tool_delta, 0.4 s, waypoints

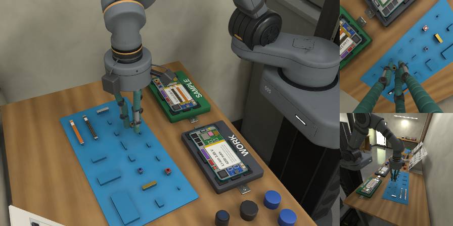R -89 591 609, 0 100 -1, 47 0 -88, 19. Base. Camera 648, 0 67 74, 100 0 0

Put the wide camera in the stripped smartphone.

R585562498499501505497 B500500500
